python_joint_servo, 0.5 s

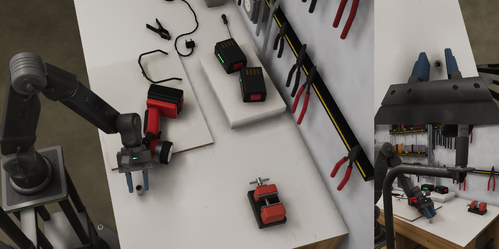R joints -2 16 138 -64 57 -31, 305 -150 54, -8 -76 -65, -100 10 0, 33. Camera 291 -724 1187, 15 54 -83, 97 -26 0
arm.servo_j([-0.033, 0.279, 2.415, -1.116, 1.002, -0.538])
arm.gripper.move(0.033)

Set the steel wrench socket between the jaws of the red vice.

arm.servo_j([-0.033, 0.280, 2.415, -1.118, 1.001, -0.536])
arm.gripper.move(0.015)
